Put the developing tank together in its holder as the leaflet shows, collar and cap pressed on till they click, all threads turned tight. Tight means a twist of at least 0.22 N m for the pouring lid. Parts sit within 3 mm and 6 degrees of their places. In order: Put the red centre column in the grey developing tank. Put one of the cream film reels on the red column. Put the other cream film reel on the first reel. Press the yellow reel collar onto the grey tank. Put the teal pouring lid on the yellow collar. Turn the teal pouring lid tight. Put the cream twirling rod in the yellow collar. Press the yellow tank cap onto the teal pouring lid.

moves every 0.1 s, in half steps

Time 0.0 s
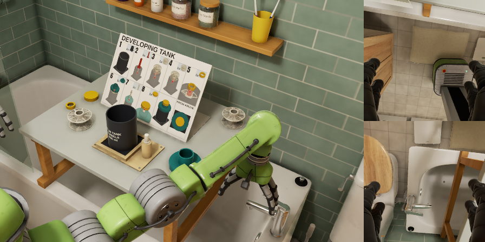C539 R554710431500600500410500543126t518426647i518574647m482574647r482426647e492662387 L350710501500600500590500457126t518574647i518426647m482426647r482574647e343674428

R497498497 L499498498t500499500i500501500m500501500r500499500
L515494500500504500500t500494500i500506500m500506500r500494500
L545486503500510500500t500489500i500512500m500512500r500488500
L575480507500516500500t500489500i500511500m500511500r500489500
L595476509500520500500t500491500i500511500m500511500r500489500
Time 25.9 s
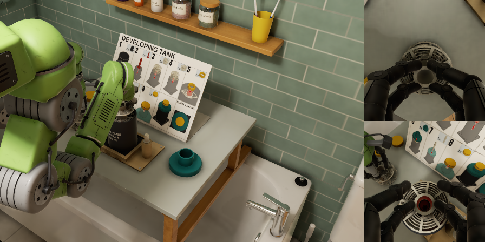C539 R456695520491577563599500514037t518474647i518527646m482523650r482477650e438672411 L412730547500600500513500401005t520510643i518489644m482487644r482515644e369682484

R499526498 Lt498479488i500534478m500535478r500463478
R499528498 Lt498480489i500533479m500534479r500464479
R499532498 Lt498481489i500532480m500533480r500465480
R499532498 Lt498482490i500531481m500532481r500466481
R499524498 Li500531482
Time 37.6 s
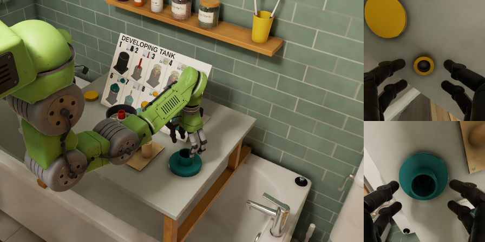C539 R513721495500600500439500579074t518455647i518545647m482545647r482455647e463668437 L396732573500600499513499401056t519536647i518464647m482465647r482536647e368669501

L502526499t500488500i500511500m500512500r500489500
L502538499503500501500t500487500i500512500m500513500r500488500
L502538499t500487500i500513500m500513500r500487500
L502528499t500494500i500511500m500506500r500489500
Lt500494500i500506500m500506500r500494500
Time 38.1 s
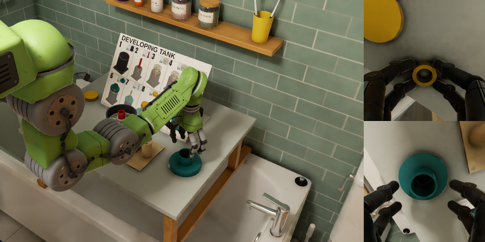C539 R513721495500600500439500579074t518455647i518545647m482545647r482455647e463668437 L396740573500600500513500401022t519519647i518480647m482481647r482520647e369672501

L498504497t500496499i500504499m500505499r500496499
Lt500489496i500514495m500515495r500487495
Lt500484493i500522490m500523490r500478490
Lt499487494i500518492m500519491r500482492e500512504
Lt499489495i500514494m500516493r500486494
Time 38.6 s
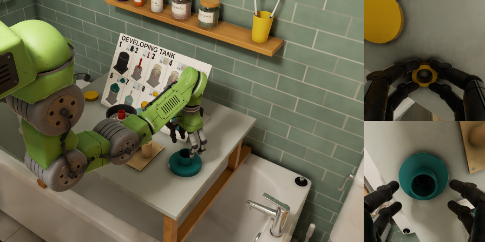C539 R513721495500600500439500579074t518455647i518545647m482545647r482455647e463668437 L396741573500600500513500401012t519514646i518486645m482486646r482514645e368672501

Lt499491496i500512495m500514494r500487495
hold
Lt499490496i500513494m500515494r500486494
Lt499489496i500515494m500516494r500484494
Li500516493m500517493r500484493
hold
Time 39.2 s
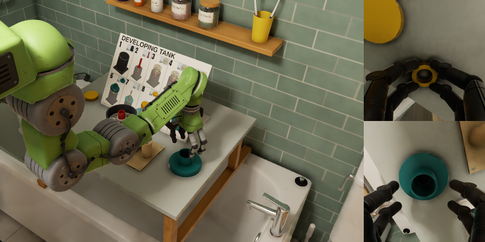C539 R513721495500600500439500579074t518455647i518545647m482545647r482455647e463668437 L396740573500600500513500401013t519514646i518485645m482486646r482515645e368673501

L500492496m500516493
Re501498502 L501476495500502500500i500515494r500485494e503500501
L514458488500506500500t499490496i500514494m500515494r500486494e504494495
L531446473500514500500i500513495m500514494e510490490
L546438460500520500500t499491496r500487495
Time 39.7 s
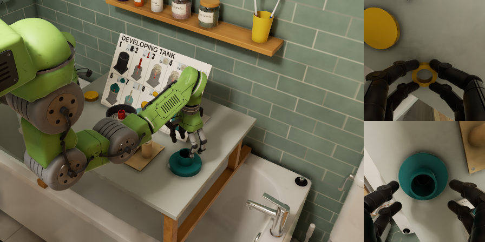C539 R513721495500600500439500579074t518455647i518545647m482545647r482455647e462667437 L401732570500600501507501400013t519514646i518485645m482485646r482515645e369672499

L556436449498524501500m500513495
L563434445498528501500i500512495
L567436443498530501500
L566436442497530499500
L566438442497528499500i501514494m501514494
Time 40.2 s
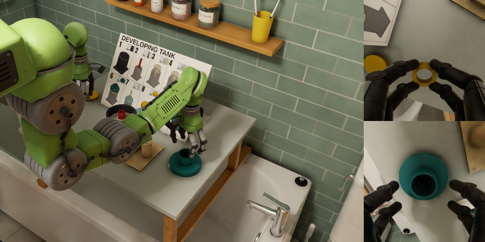C539 R513721495500600500439500579074t518455647i518545647m482545647r482455647e463667437 L416717557500600501484501401013t519514646i518485645m482485646r482515645e374667493

L566440439497528499500
L567442436498530501500t499490496i501514495r501486494
L566444434498530501500
L567448432497530499500e530476485
L568456429497530499500
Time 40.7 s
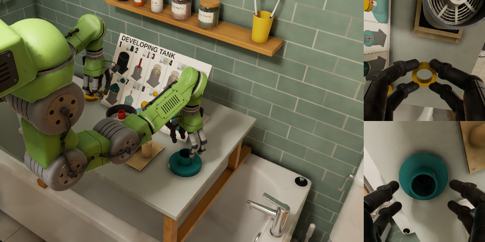C539 R513721495500600500439500579074t518455647i518545647m482545647r482455647e463667437 L435702539500600500457500410013t519514646i518485646m482485646r482515645e380659488

L569464428499530498500
L570476425500530500500
L571496422500528500500
L564510431497526499500
L550518446497520499500
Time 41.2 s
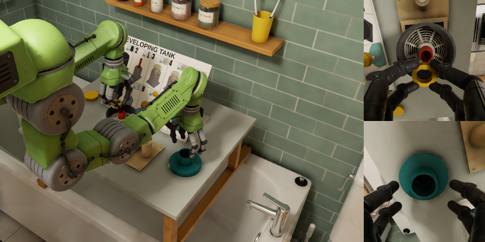C539 R513721495500600500439500579074t518455647i518545647m482545647r482455647e462667437 L452699523500600500437500422013t519514646i518485646m482485646r482515645e389656482

L531516466499514498500i501513495m501514494r501487495
hold
L501500497
hold
hold
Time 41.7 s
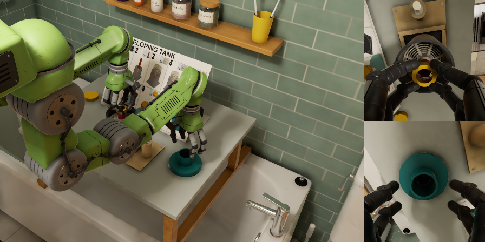C539 R513721495500600500439500579074t518455647i518545647m482545647r482455647e463667437 L456701518500600500432500426013t519514646i518485646m482485646r482515645e391657481

R496512498t500505500i500494500m500495500r500505500 L496500500
R495528496t500511500i500489500m500489500r500511500 L496506500
R494538494t500511500i500488500m500488500r500512500 L496512500
R495536496t500512500i500488500m500488500r500512500 L496518500
R496534498t500511500i500488500m500488500r500512500 L497520499
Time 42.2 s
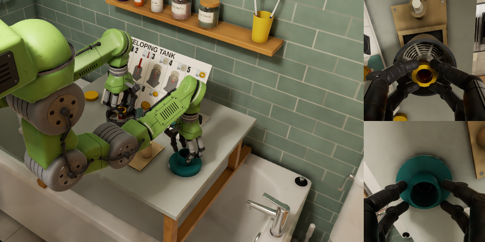C539 R513729494499600500439499579045t518470647i518531647m482532647r482468647e462670436 L456704519500600500433500426013t519514646i518485646m482485646r482515645e390659481

R497528499t500509497i500488497m500487497r500513497 L496522498
R497516499t500502500i500499500m500498500r500502500 L496520498
R496506498t500507498i500491498m500491498r500509498 L497520499
Rt500518495i500476493m500476493r500524493 L497518499i501513495m501514495r501487495
Rt500529489i500462483m500461483r500538483 L498518501i501513495m501514495r501487495
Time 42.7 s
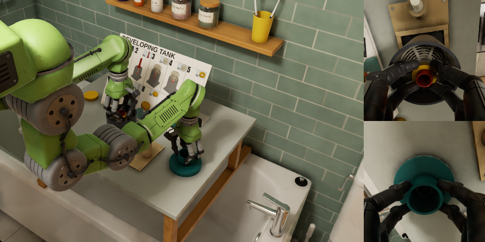C539 R513731494500600501439499579035t519475646i518526646m482526646r482474646e462672436 L456708518501600500433500426013t519514646i518485645m482486646r482515645e390661481

Rt500529488i500461481m500460481r500539481 L497522499i501513495m501514494r501487495
Rt499525490i500465485m500465485r500534485 L496526500i501513495m501514494r501486495
Rt499521492i500470488m500470488r500529488 L495530499t499489496i500515494m500516494r500485494
R498504501t499518494i500474491m500474490r500525491 L496530500t499488495i500517493m500518493r500483493
Rt499516495i500477492m500476492r500523492 Lt499487494i500518492m500519492r500481492
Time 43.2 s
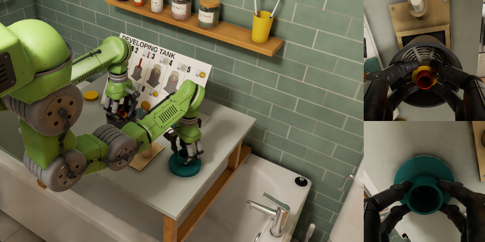C539 R512731494500600501439499579034t519476646i518526646m482526646r482475646e462672436 L456709519501600501432501426012t520514645i518486644m482486645r482515645e390662481

Rt499515495i500478493m500478492r500521493 L495526499t499486494i500519492m500520491r500480492
Rt499514495i500479493m500479493r500520493 L495510499t499485494i500520492m500521491r500478491
Rt499514496i500480494m500480494r500519494 L495496499t499483492i500523490m500524489r500476489
L496494500i500524489
Rt499515495m500479493r500521493 Li500523489m500523489
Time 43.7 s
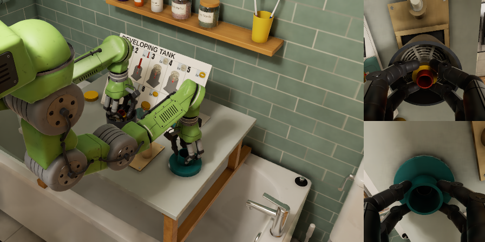C539 R513731495500600500439500579035t519475646i518526646m482526646r482474646e462672436 L456709519500600500433500426012t520514645i518486645m482487645r482515645e390661481

Lt498485493i500521490m500522490r500478490
Lt498486494i500520491m500521491r500479491
Li500519492m500520491r500480491
hold
Lt499487494i500518492m500519491r500481492
L499496498t499488495i500517493m500518492r500482493
Lm500517492
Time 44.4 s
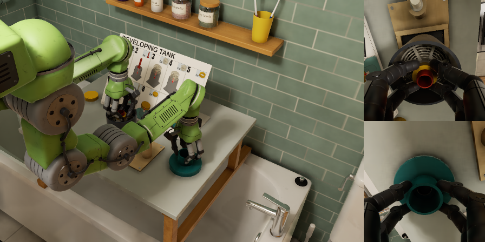C539 R513731495500600501439500579035t519475646i518526646m482526646r482474646e462672436 L456709519500600500433500426012t520514646i518486645m482487645r482515645e390661481

Li500516494m500517493r500482493
L497498499m500516493r500483493
Ri501479493m501479493r501521493
Lt499494498i500508497m500508497r500491497
Lt500501500i500501500m500501500r500499500
Li500499500m500499500r500501500
Lt500501500i500499500m500499500r500501500
Lt500501500i500498500m500498500r500501500
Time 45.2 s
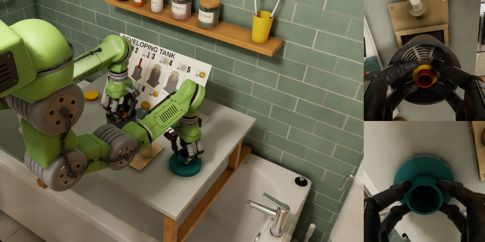C539 R513731495500600501439500579035t519475646i518526646m482526646r482474646e462672436 L456708519500600500433500426017t520516646i518484646m482484646r482517646e390661481

Lt500502500i500498500m500498500r500502500
Lt499506500i500494500m500494500r500506500
Lt498507500i500493500m500493500r500507500
Li500495501r500504500
Lt499501500i500499501r500501500
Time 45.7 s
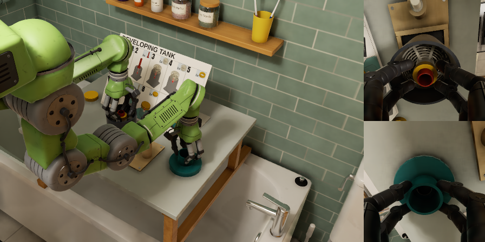C539 R513731495500600501439499579035t519475646i518526646m482526646r482474646e462672436 L456708519500600500433500426031t519524646i518477646m482477646r482524646e390661481

L497490499
L497476499
L497464499
L499460498
L497470499
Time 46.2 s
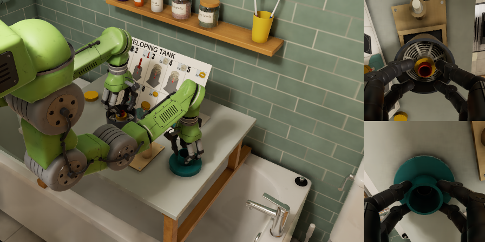C539 R513731495500600501439500579035t519475646i518526646m482526646r482474646e462672436 L456702519500600500433500426030t518523646i518477647m482476646r482524646e390657481

hold
Ri501479493m501479493r501521493 L497496499i500499500
Ri501479493m501479493r501521493
Ri501479493m501479493r501521493
R496494498i501479493m501479493r501521493 L487494510500498500500t500506500i500494500m500494500r500506500
R495478499500496500500i501479493m501479493r501521493 L467484531499496498500t500512500i500488500m500488500r500512500
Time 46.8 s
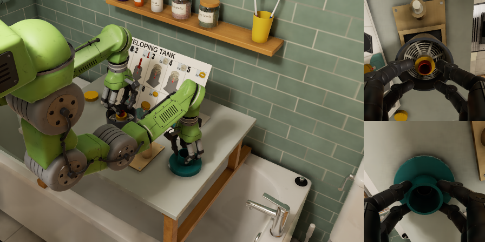C539 R512731494500600500439500579035t519475646i518526646m482526646r482474646e462672436 L455700519500600500433500426033t518525646i518475647m482475646r482525646e390656481

R489452504499484498500i501479493m501479493r501521493 L445480552497494495500t500516500i500484500m500484500r500516500
R477430513499466498500i501479493m501479493r501521493 L428488571495492496500t500517500i500482500m500483500r500517500
R465416520500450500500i501479493m501479493r501521493 L420502581496492498500t500514500i500485500m500485500r500515500
R457408525498436501500i501479493m501479493r501521493 L420514585499490498500t500509500
R451406528498428501500i502479493m502479493r502521493 L424524585500490500500m500495500e477522532
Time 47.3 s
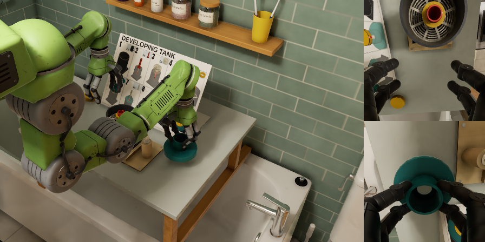C539 R506714498501600500416500554035t519475646i518526646m482526646r482474646e460666437 L438699537504600497438500421079t518548647i518453647m482453646r482547647e382656487

R445410529498426501500i502479493m502479493r502521493 L428530583500490500500e480524534
R438416529498426501500i502479493m502479493r502521493 L432534583500492500500e482522538
R429422529500426500500i502479493m502479493r502521493 L432536583503492501500e483520539
R419434528499426503500i502479493m502479493r502521493 L432540583503490501500e484522541
R411444530499426503500i502479493m502479493r502521493 L432542583503490501500
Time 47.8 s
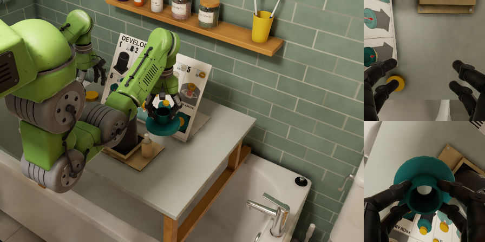C539 R490694506501600500400501491035t519475646i518526646m482526646r482474646e455656441 L420708559504600497445499417082t518549647i518451647m482451646r482549646e377661498

R408460532498426501500i502479493m502479493r502521493 L439544583503492501500
R403476535498426501500i502479493m502479493r502521493 L449550587503492501500
R401492536500426500500i502479493m502479493r502520493 L467558588504496502500
R403510535501428502500i502479493m502479493r502520493 L492566586506500503500
R417520529499436503500i502479493m502479493r502521493 L511562572506504503500
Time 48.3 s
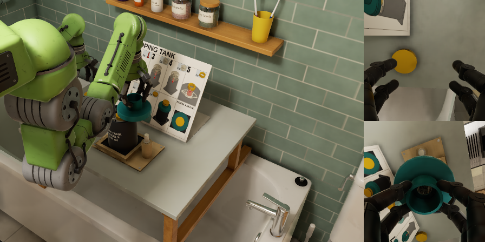C539 R465689515501600500427501432035t519475646i518526646m482526646r482474646e446654445 L409723582502600497449498414082t518549647i518451647m482451646r482549646e376662513

R436522521499450503500i502479493m502479493r502521493e478498510 L526552554506504503500
R459514512501468502500i502479493m502479493r502521493 L525532532506504503500
R482506501502484499500i502479493m502479493r502521493 L515514510
Ri502479493m502479493r502521493 L508500498
R500498496501500502500i502479493m502479493r502521493
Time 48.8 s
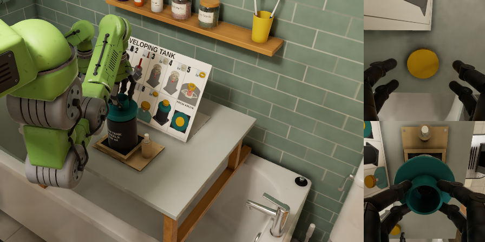C539 R456693519501600500447500415035t519475646i518526646m482526646r482474646e443655446 L413731590500600499447499415082t518549647i518451647m482451646r482549646e381659521

R501498497i502479493m502479493r502521493
Ri502479493m502479493r502520493
Ri502479493m502479493r502520493
Ri502479493m502479493r502521493
Ri502479493m502479493r502521493 L502498496
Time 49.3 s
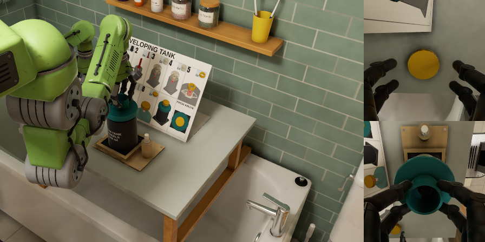C539 R456693519500600500447500415035t519475646i518526646m482526646r482474646e443655446 L413731590500600500447500415082t518549647i518451647m482451646r482549646e381659520

R501500495i502479493m502479493r502521493
Ri502479493m502479493r502521493
R501498497i502479493m502479493r502521493
Ri502479493m502479493r502521493
Ri502479493m502479493r502520493
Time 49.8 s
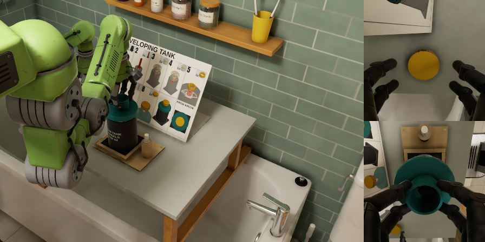C539 R456693519500600500447500415035t519475646i518526646m482526646r482474646e443655446 L414731590500600500447500415082t518549647i518451647m482451646r482549646e381659521

R502502499i502479493m502479493r502520493
R502506499i502479493m502479493r502521493
R502510499i502479493m502479492r502521493e501500502
R501512497i502479493m502479492r502521493e500498500
R501514497i502479493m502479493r502521493
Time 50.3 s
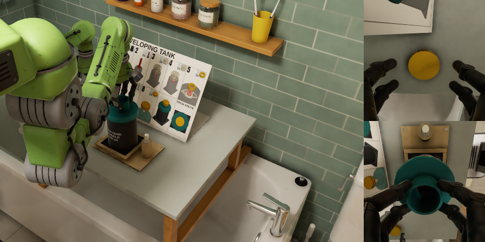C539 R456695519500600500447500415035t519475646i518526646m482526646r482474646e443655446 L414731590500600500447500415082t518549647i518451647m482451646r482549646e381658521

R501514497i502479493m502478493r502521493
R501508497i502478493m502478493r502521493
Ri502478493m502478493r502521493
Ri502478493m502478493r502521493
Ri503478493m503478493r503521493
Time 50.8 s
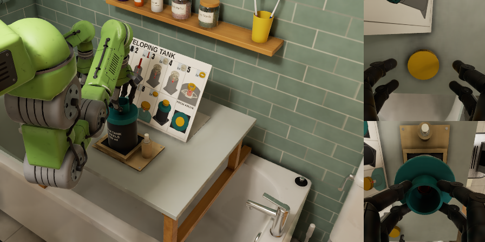C539 R456697519500600500447500415035t519475646i518526646m482526646r482475646e443656446 L413731590500600500447500415082t518549647i518451647m482451646r482549646e381658521

R502502499500506500500i503478493m503478493r503521493
R502502499500528500500i503478493m503478493r503521493
R501502497500556500500i503478493m503478493r503521493
R501500497500584500500i503478493m503478493r503521493
R501500497500604500500i503478493m503478493r503521493
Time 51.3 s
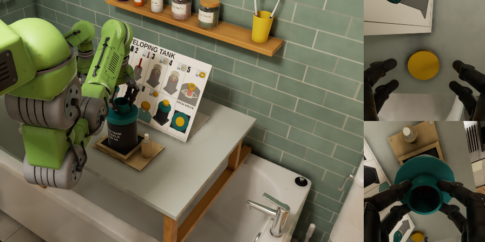C539 R456697519500600500415500447035t519475646i518526646m482526646r482475646e443654445 L414731590500600500447500415082t518549647i518451647m482451646r482549646e381658521

R501500497500614500500i503478493m503478493r503521493
R501502497500614500500i503478493m503478493r503521493
R502502499500616500500i503478493m503478493r503521493
R502502499500616500500i503478493m503478493r503521493
R502500499500616500500i503478493m503478493r503521493
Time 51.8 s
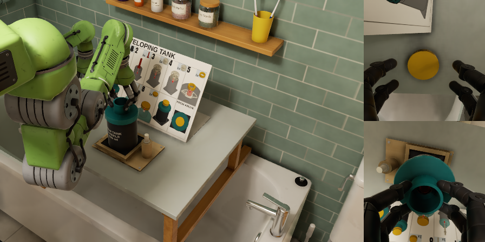C539 R456697519500600500411500545035t519475646i518526646m482526646r482475646e443647444 L413731590500600500447500415082t518549647i518451647m482451646r482549646e381658521

R501500497500614500500i503478493m503478493r503521493
R502500499502614499500i503478493m503478492r503521493
R501502497502614499500i503478493m503478492r503521493
R501502497500616500500i503478493m503478493r503521493
R501502497500616500500t498516495i503478492m503477492r503522493
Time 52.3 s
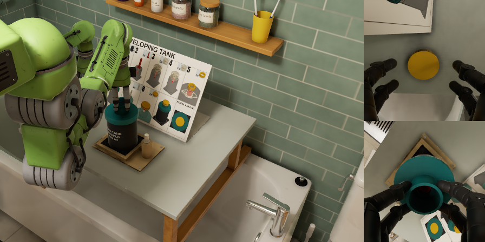C539 R456697519500600500482500598035t519475646i518526646m482526646r482475646e443646444 L414731590500600500447500415082t518549647i518451647m482451646r482549646e381658521

R502500499500614500500i503478492m503477492r503522493
R502500499502614499500i503478493m503477493r503522493
R502502499502614499500i503478493m503477493r503522493
R501502497502614499500i503478493m503478492r503521493
R501502497502616499500t499515495i503478493m503478492r503521493
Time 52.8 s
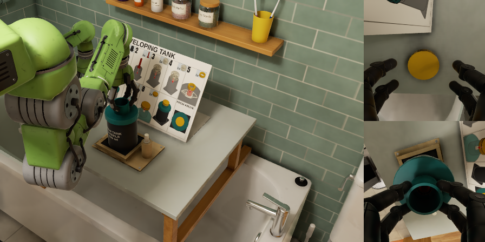C539 R456697519500600500575500567035t518475646i518526646m482526646r482474646e443646444 L414731590500600500447500415082t518549647i518451647m482451646r482549646e381658521

R501500497502616499500i503479493m503478492r503521493
R502500499502616499500i503479493m503478493r503521493
R502502499500610500500i503479493m503478493r503521493
R501502497500590500500i503479493m503478493r503521493
R501502497502568499500i503479493m503478493r503521493
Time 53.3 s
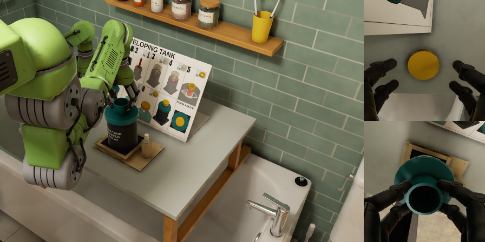C539 R456697519500600499597500476035t518475646i518526646m482526646r482474646e443646444 L414731590500600500447500415082t518549647i518451647m482451646r482549646e381658521

R501500497502538499500i503479493m503478493r503521493
Ri503479493m503478492r503521493
Ri503479493m503478492r503521493
R502500499i503479493m503478493r503521493
Rt499512496i502484495m502483495r502516495
Rt500504499i501494499m501494499r501506499
R501502497t500499500i500501500m500501500r500499500
Rt500499500i500501500m500501500r500499500
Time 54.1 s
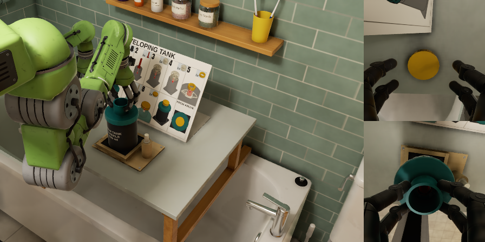C539 R456697519500600500592500460037t519473647i518527646m482527646r482473646e443647444 L414731590500600500447500415082t518549647i518451647m482451646r482549646e381658521

Rt500498500i500502500m500502500r500499500
Rt500498500i500502500m500502500r500499500
Rt500494500i500506500m500505500r500495500
Rt500493500i500507500m500508500r500492500
Rt500495500m500506500r500493500
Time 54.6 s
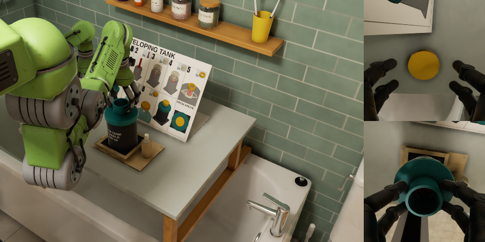C539 R456698519500600500592500461051t519466646i518533646m482534646r482466646e443647443 L414731590500600500447500415082t518549647i518451647m482451646r482549646e381658521

Rm500503500r500497500
R500498496500496500500e501506506
R501498497500474500500r500501500
R499498498500444500500
R499498498500416500500
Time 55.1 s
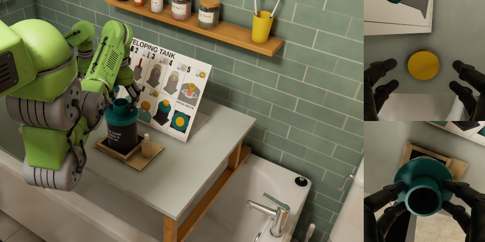C539 R456698519500600500599500486054t519465646i518535646m482536646r482465646e443648444 L414731590500600500447500415082t518549647i518451647m482451646r482549646e381659521

R501500497500398500500
R501500497500388500500
R500498496500386500500
R500498496500386500500
R499498498500386500500
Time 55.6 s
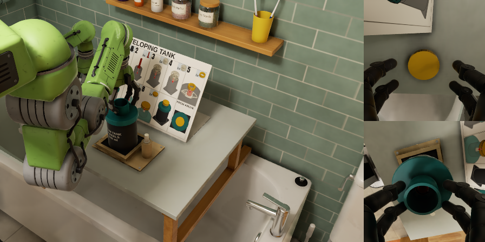C539 R456698519500600500565500576054t519465646i518535646m482536646r482465646e443653444 L414731590500600500447500415082t518549647i518451647m482451646r482549646e381659521

R499500498500386500500
R501498497500386500500
R501500497498386501500
R501498497500386500500e502504508
R501500497500386500500
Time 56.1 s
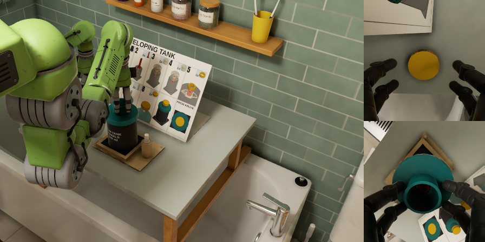C539 R456697519500600500469500595054t519465646i518535646m482536646r482465646e443656446 L414731590500600500447500415082t518549647i518451647m482451646r482549646e381659521

R500498496500386500500e502500503
R500500496500386500500e503498505
R499498498500386500500e503498505
R499500498500386500500e501500506
R499498498500386500500e502498503
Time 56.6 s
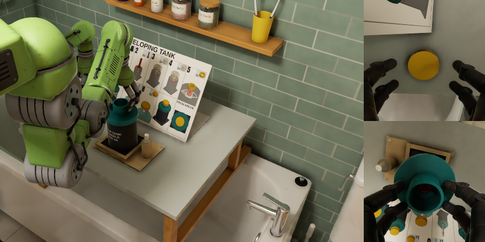C539 R456698519500600500403500522054t519465646i518535646m482536646r482465646e443657446 L414731590500600500447500415082t518549647i518451647m482451646r482549646e381658521

R500498496500386500500e502496503
R500498496500386500500e501496502 Le501504502
R501498497500386500500
R501500497500386500500e503504505
R501498497500386500500e502500503
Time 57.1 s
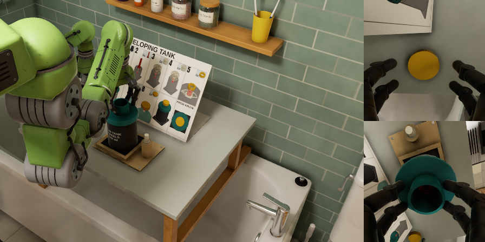C539 R456698519500600499430500428054t519465646i518535646m482536646r482465646e443657446 L414731590500600500447500415082t518549647i518451647m482451646r482549646e381659521

R500498496500386500500e501498502
R498498497500386500500e502502503
R499498498500388500500e502502503
R501498497500404500500
R501500497501424502500
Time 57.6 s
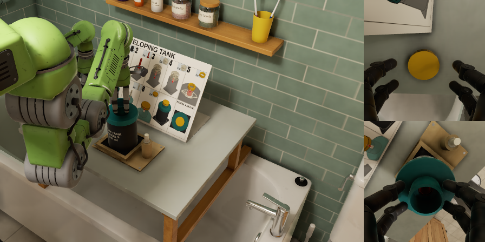C539 R456697519500600499517499401054t519465646i518535646m482536646r482465646e443657446 L414731590500600500447500415082t518549647i518451647m482451646r482549646e381659521

R501500497501452502500
R501498497502474499500
R500498496502488499500
R498500497500496500500
hold
